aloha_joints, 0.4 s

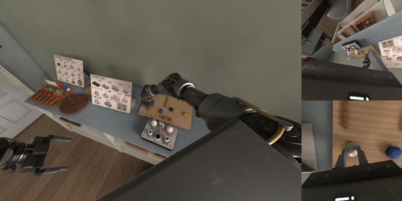R joints 70 13 -124 50 -43 -12 -16, 650 -271 45, 30 -16 -94, -49 -87 -1, 31. L joints 102 63 -119 126 -43 14 55, 389 250 319, -7 -57 -82, 99 -13 0, 110. Torso joints 893. Base. Camera 119 -34 814, 58 -29 -76, -45 -89 0
[1.775, 1.101, -2.076, 2.202, -0.757, 0.250, 0.964, 1.00, 1.228, 0.235, -2.157, 0.874, -0.744, -0.211, -0.273, 0.28, 0.893, 0.000, 0.000, 0.000]

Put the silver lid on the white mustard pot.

[1.775, 1.101, -2.076, 2.202, -0.757, 0.250, 0.964, 1.00, 1.230, 0.238, -2.157, 0.878, -0.745, -0.213, -0.273, 0.00, 0.893, 0.000, 0.000, 0.000]
